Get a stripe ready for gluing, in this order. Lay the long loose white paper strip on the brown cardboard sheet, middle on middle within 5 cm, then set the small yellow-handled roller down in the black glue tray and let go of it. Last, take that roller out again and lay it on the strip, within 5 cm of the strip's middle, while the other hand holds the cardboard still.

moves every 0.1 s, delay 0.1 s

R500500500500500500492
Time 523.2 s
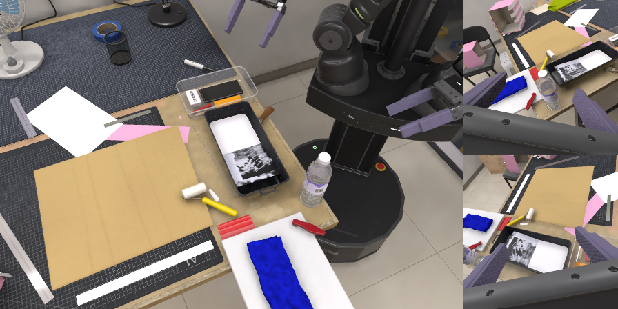C554 R504661461456564437422508562110e606597467 L586658385414550489513543589110e704599447

R496501495
R489503488499500499485
R479505479498501498500
R471507470498501498487
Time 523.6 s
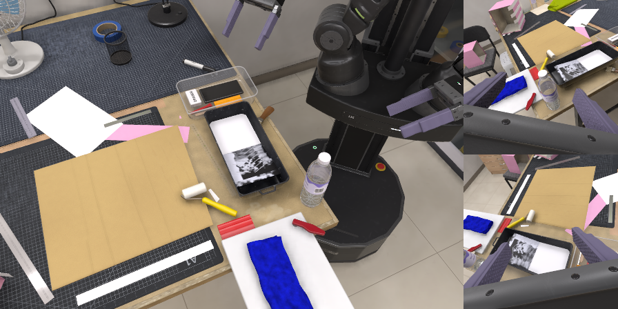C554 R501662458457564436422510562096e605596467 L586658385414550489513543589110e704599447

R467509464498502499500
R466511461498502498492e471488511
R467513459498502498500e466488510
R469515458498502499492e465490510
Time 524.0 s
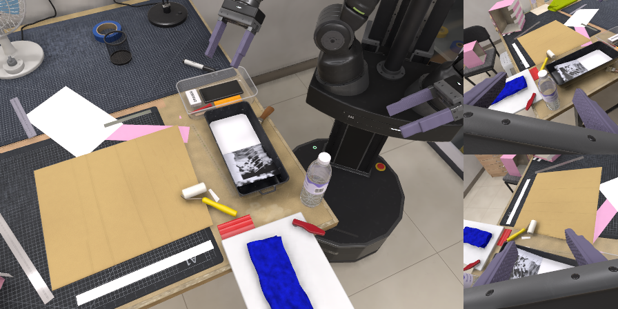C554 R487666442458564435424514563079e594591473 L586658385414550489513543589110e704599447

R471516458499502499500
R473517458499503499493
R474518457
R476519456500503500492
